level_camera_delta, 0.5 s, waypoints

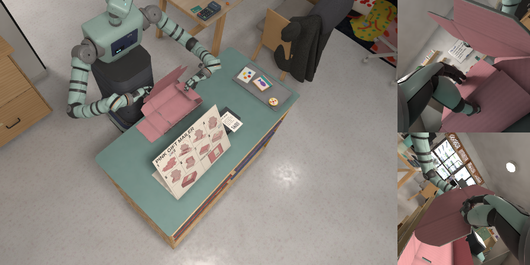R -209 1264 862, 48 83 26, 66 -55 51, 0, tips 28 66 79, 25 91 102, 4 33 53. L 15 1330 966, -46 75 -48, 53 66 53, 58, tips 12 -4 105, 18 -75 105, 3 -74 105. Base. Camera 2239, 5 89 46, 100 -5 0

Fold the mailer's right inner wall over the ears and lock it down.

R489509511500500500500t500500501i499498501m500500500 L500500500500500500501t500499500i500500500m501499501 B500500501
